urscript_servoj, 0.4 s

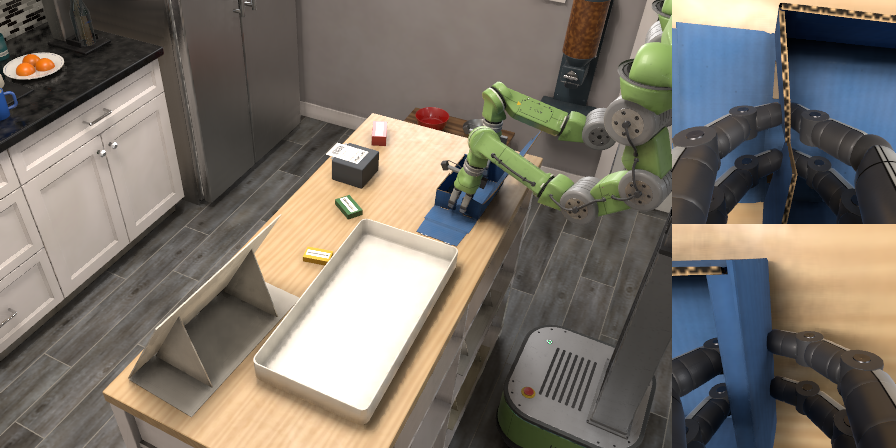R joints -8 -11 49 66 138 130 -126, 484 -118 900, 0 9 -100, -3 -100 -9, 5, tips 18 -25 144, 18 -4 140, -18 -4 141, -18 -25 144. L joints -13 -24 59 69 144 112 -111, 483 97 906, 20 -7 -98, 3 -100 7, 0, tips 18 5 146, 18 -7 145, -18 -7 145, -18 6 145. Torso joints 799. Base. Camera 20 1624 2133, 39 -66 -64, -87 -50 -1
servoj([-0.1399, -0.1839, 0.8566, 1.1481, 2.4103, 2.2733, -2.2062]) # right
rq_move(245) # right
set_thumb([0.018, -0.025, 0.144]) # right
set_index([0.018, -0.004, 0.140]) # right
set_middle([-0.018, -0.004, 0.141]) # right
set_ring([-0.018, -0.025, 0.144]) # right
servoj([-0.2337, -0.4167, 1.0295, 1.2011, 2.5204, 1.9608, -1.9389]) # left
rq_move(255) # left
set_thumb([0.018, 0.005, 0.146]) # left
set_index([0.018, -0.007, 0.145]) # left
set_middle([-0.018, -0.007, 0.145]) # left
set_ring([-0.018, 0.006, 0.145]) # left
set_torso([0.799])
set_base([0.000, 0.000, 0.0000])

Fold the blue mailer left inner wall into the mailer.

servoj([-0.1413, -0.1623, 0.8089, 1.1384, 2.4487, 2.2148, -2.1715]) # right
rq_move(255) # right
set_thumb([0.018, -0.006, 0.138]) # right
set_index([0.018, -0.028, 0.126]) # right
set_middle([-0.018, -0.029, 0.125]) # right
set_ring([-0.018, 0.004, 0.133]) # right
servoj([-0.2318, -0.4074, 1.0190, 1.1926, 2.5275, 1.9514, -1.9329]) # left
set_thumb([0.019, -0.019, 0.132]) # left
set_index([0.018, 0.026, 0.125]) # left
set_middle([-0.018, 0.025, 0.126]) # left
set_ring([-0.018, -0.025, 0.126]) # left
set_base([0.000, 0.000, 0.0002])
